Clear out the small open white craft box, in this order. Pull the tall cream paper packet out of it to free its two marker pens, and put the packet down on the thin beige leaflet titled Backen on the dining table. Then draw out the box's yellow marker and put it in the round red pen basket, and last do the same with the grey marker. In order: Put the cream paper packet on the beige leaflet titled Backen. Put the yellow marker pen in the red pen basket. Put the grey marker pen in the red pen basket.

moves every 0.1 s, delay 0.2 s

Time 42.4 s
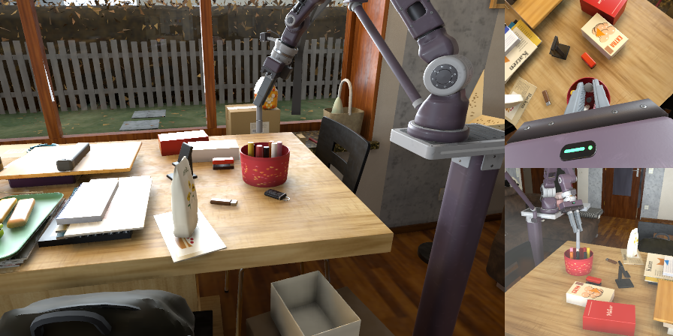C522 R507554517458589518540500592019e572456474

R500531500
R500534500500500500500
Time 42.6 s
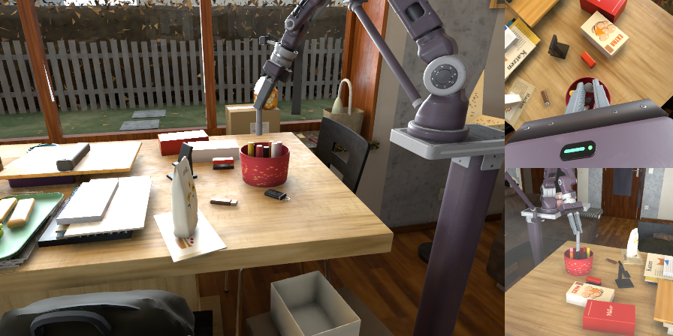C522 R506558518458589518540500592019e570457475

R500534500
R500535500
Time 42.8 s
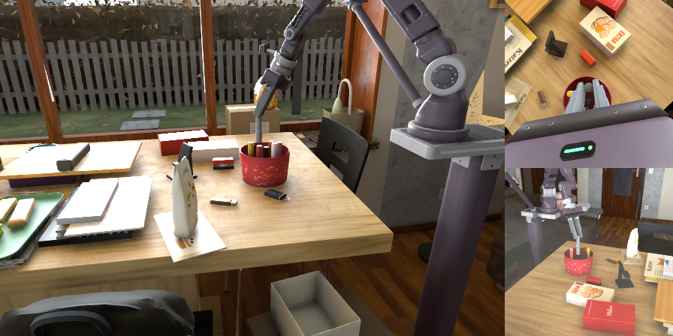C522 R506565518458589518540500592019e567460477

R501534500
R501531500
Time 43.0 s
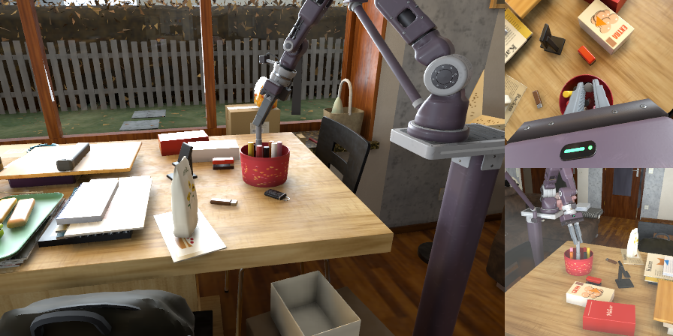C522 R506572518459589518540500592019e563464479

R501527500
R500520500
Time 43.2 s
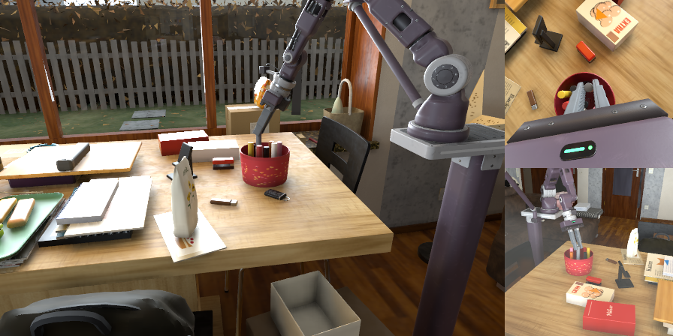C522 R506580518459589518540500592019e559469481

R500513500
R500509500
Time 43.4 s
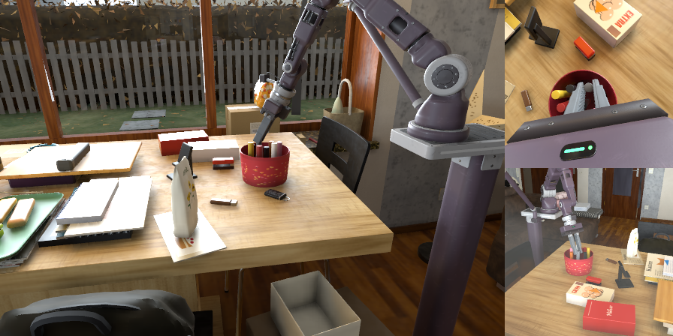C522 R506586518459589518540500592019e556473483

R500508500
hold
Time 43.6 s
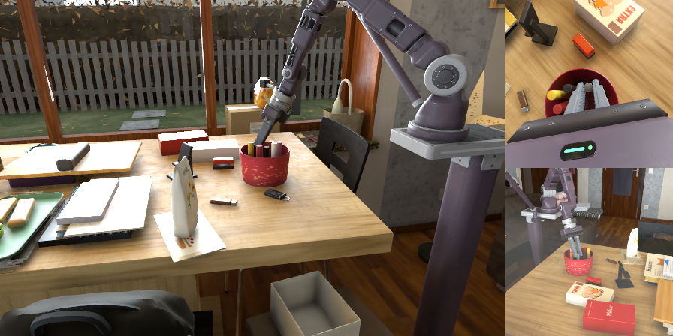C522 R506589518459589518540500592019e555475483

R500501499
hold
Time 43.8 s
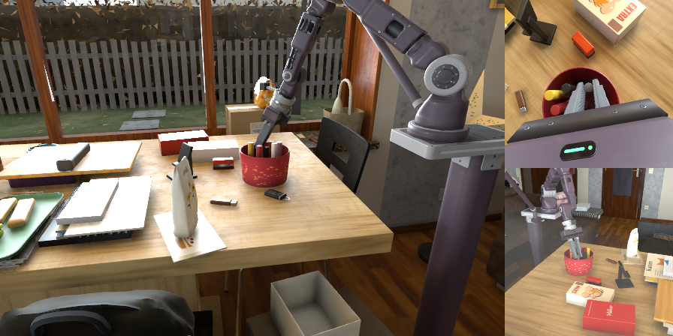C522 R506591518459589518540500592019e554476484

hold
R500501500499500500510
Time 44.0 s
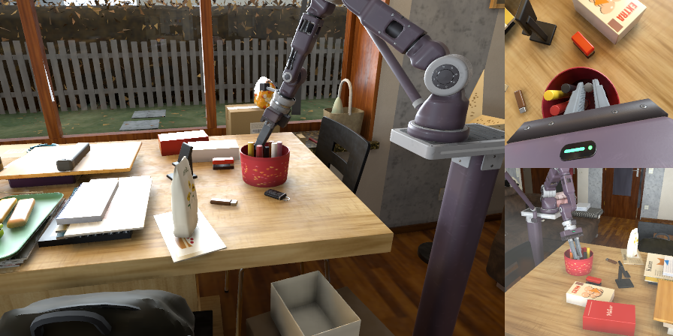C522 R506591518458589518540500592019e554476484

R500501500499500500507
hold
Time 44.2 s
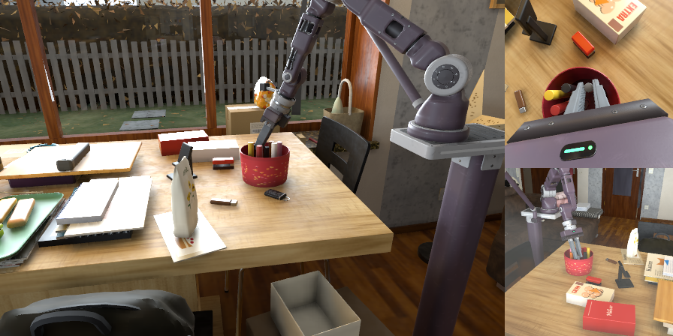C522 R506591518458589518540500592019e554476484

hold
R500499500
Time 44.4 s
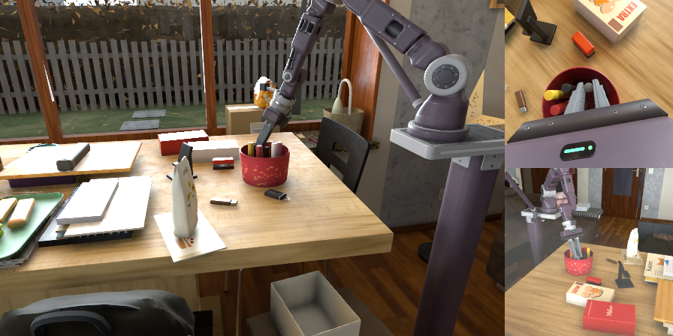C522 R506591518458589518540500592024e554476484

R500492500
R500482500
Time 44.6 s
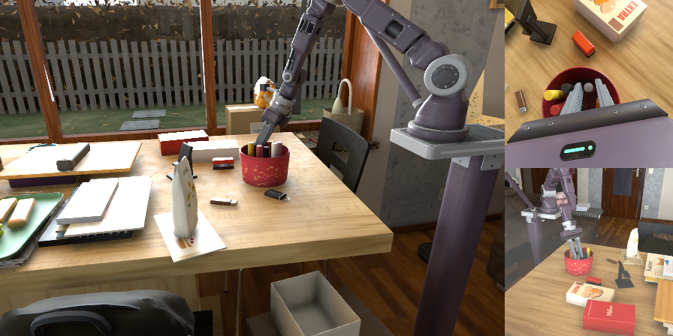C522 R506591518458589518540500592029e554476484

R500469500
R501460500
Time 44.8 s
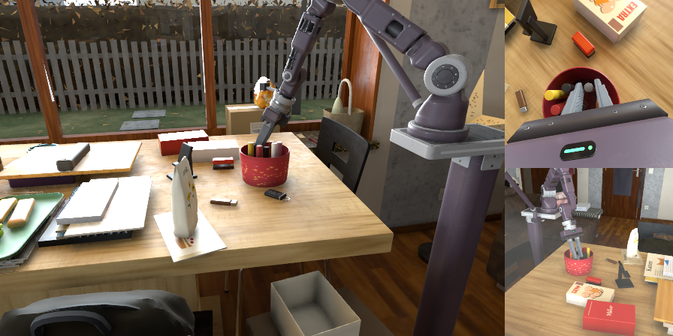C522 R506590518458589518540501592026e555475484

R506452498
R512449496500500500540
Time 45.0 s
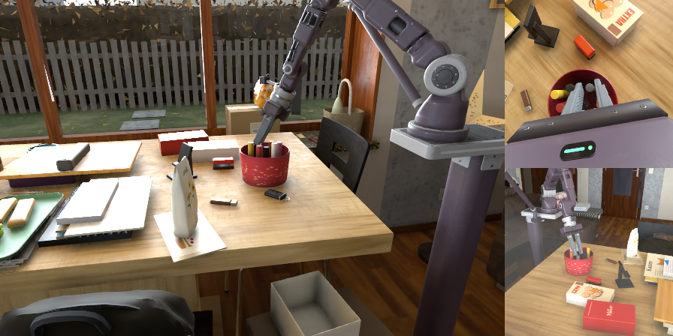C522 R506583518458589518540501592026e558471482

R519452492500500499540
R523459490500500499540
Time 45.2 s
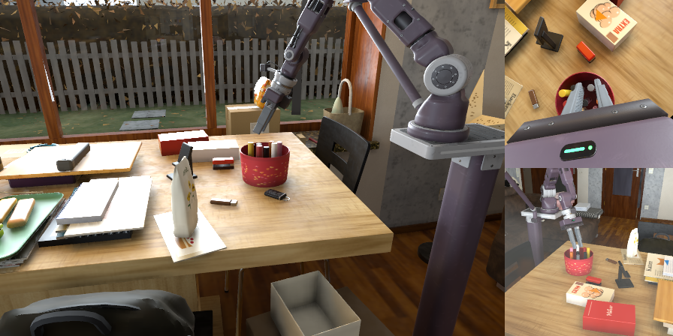C522 R507573517458589518540500592026e563464479

R520470491500500500540
R515481494500500500540
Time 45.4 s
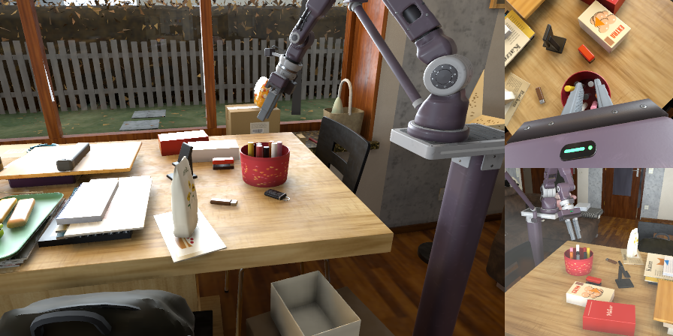C522 R511563516459589518540500592026e570457475

R508491496500500500525
hold
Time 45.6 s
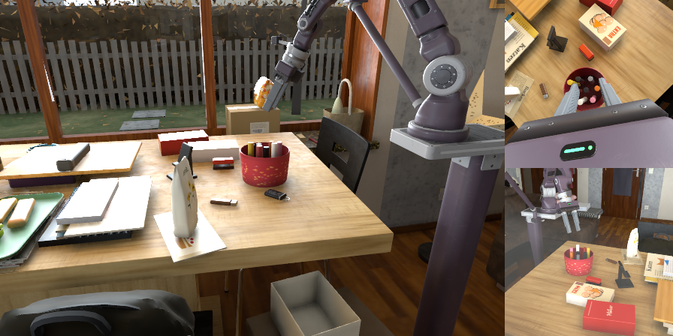C522 R516556514458589518540500592055e577452472

hold
hold
